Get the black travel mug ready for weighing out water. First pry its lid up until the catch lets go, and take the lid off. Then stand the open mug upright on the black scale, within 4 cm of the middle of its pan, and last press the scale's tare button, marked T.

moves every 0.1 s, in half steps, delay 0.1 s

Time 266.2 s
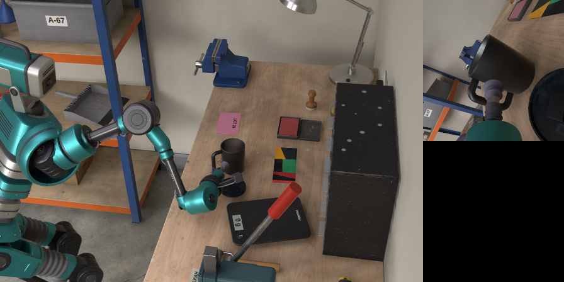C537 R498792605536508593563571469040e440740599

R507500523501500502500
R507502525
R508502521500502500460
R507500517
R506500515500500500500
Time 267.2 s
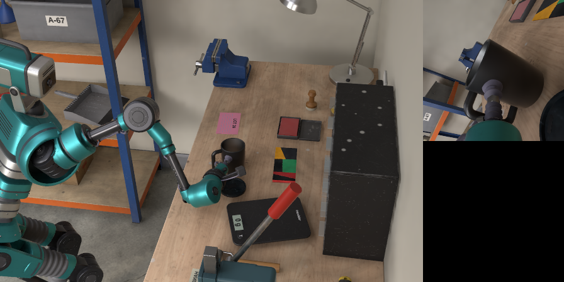C537 R500792612537508593563572469000e440740603

hold
R500498500
R500494500
R500488500
R500480500
R500472500
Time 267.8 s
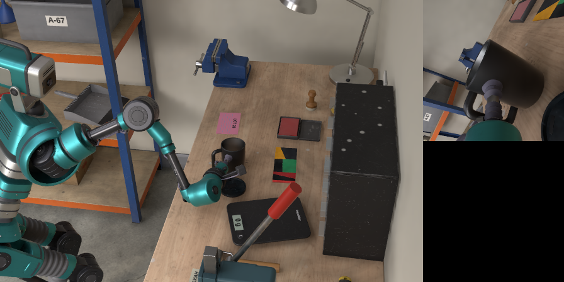C537 R500791612536508593562572469000e439740603

R500466500
R500464500
R500468500
R500480500502500499500
hold
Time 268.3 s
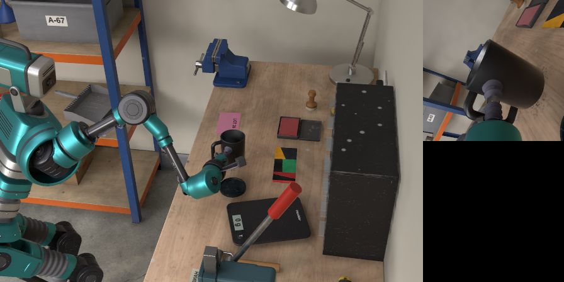C537 R500782612537508593562572469000e436735604

hold
hold
R507496481500508500500
R516492462500516500500
R522492441500526500500e502502493
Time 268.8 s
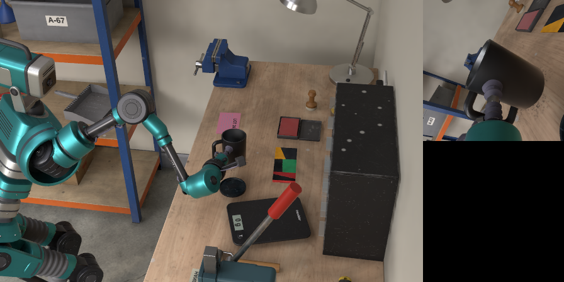C537 R501781609540508591561572467000e436734603

R527492429498532501500e503504495
R530492425499534502500e504506493
R531494422500536500500e510516497
R531498422500536500500e508516493
R531500422500536500500e508512483
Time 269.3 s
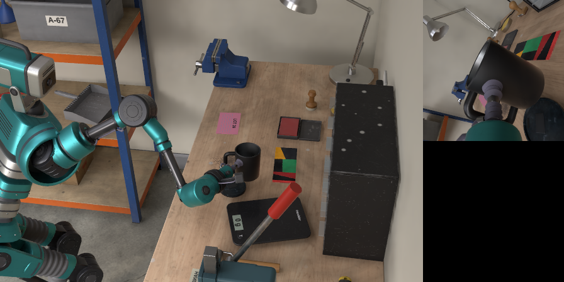C537 R509779589566509575548572449000e438736601

R531502420502536499500e512524492
R531502422500536500500
R532508424500536500500
R531510422500534500500
R527516429500528500500
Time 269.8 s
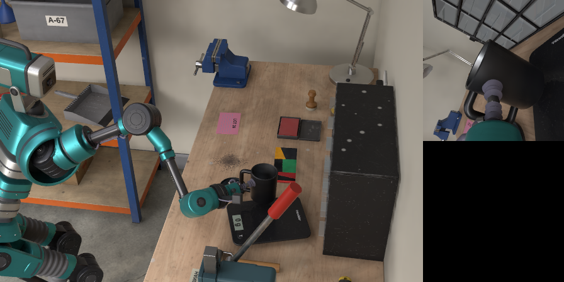C537 R517780570585509552531572438000e440741597

R524518441499518498500
R517520458501510498500
R511522472
R504518486
R501514496
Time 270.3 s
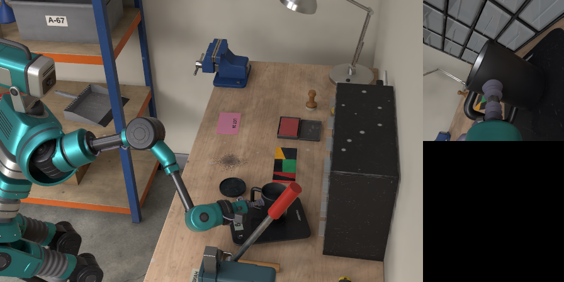C537 R523786555592508539522572434000e443748590

R500510500
R500508500500500500530
R500508500
R501506502499500502500
hold
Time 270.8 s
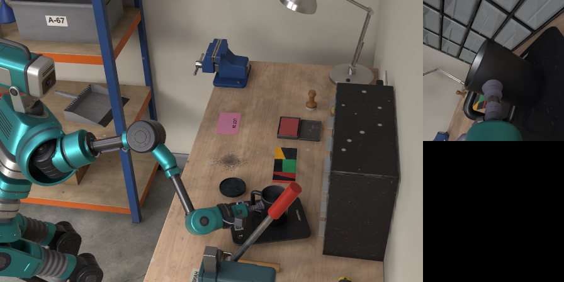C537 R523788555592507538522572434040e443750589

hold
hold
hold
R498500499
R494498495
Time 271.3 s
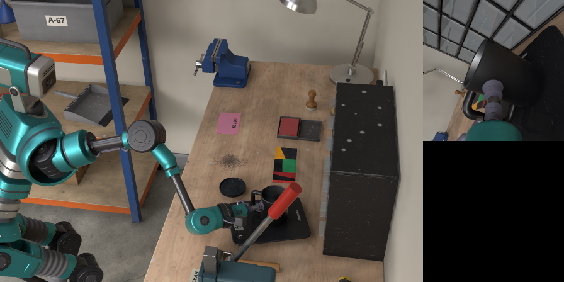C537 R523788555592508538521572434040e443750589

R486498494499500502500
R476498490498500507500
R471496488492500517500
R471494486489498526500e491472511
R470494484487498533500
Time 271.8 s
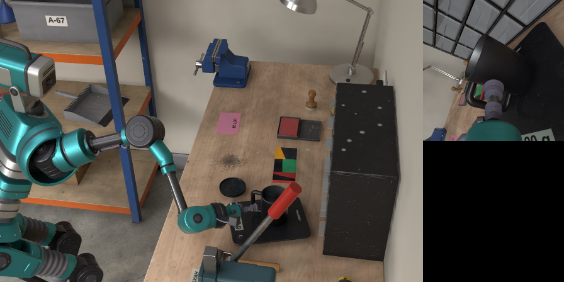C537 R517787553591518538515571431040e443747590

R469496480487500533500
R472498481487500533500
R473498479487500533500
R475500478485500534500
R474504476485500534500
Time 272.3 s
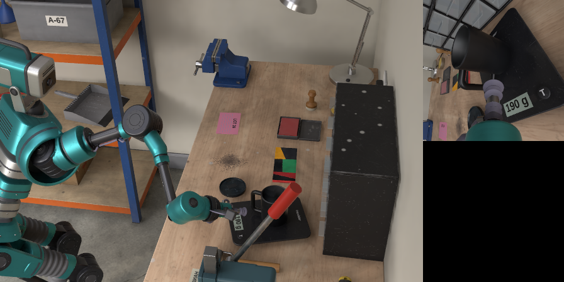C537 R509786547580550534494563422040e441742593

R476508476487500533500
R479512477487500533500
R486520481487500533500
R496528487487500533500
R504530493486500531500
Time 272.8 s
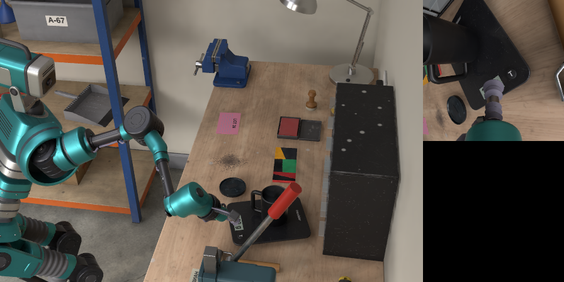C537 R504789542562574526478549416040e442744593

R508528500488498529500
R506518500493500519500
R502506499
hold
hold
hold
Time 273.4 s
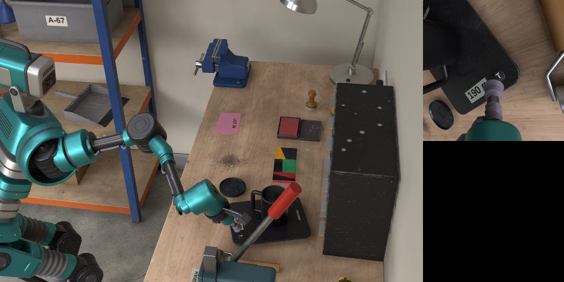C537 R505795541545587520469536412040e443749592

hold
R509512504
R516526506499498498500
R518528503
R513522502
R509518504
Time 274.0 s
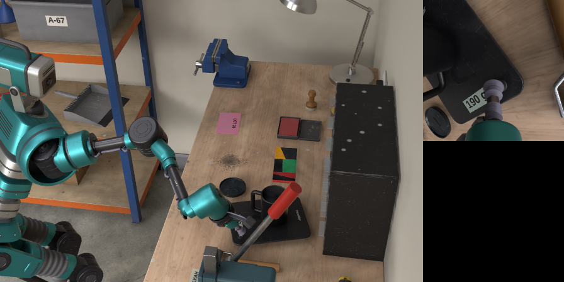C537 R509800542546587520470536412040e444752591

R507516504
R507512502
R507510502
R505508503
R503508503498500501500
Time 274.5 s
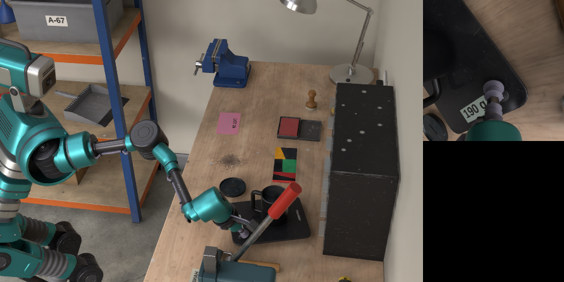C537 R511803543546587520470536412040e445754590

hold
hold
hold
R497492497
R492482494
R486468494
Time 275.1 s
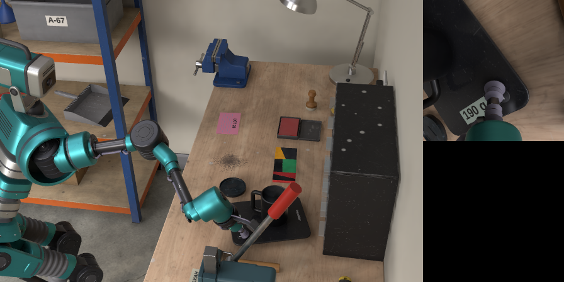C537 R511804543546587519470535411040e445755591

R484452494
R481438493
R481432493
R486440494
R490456495
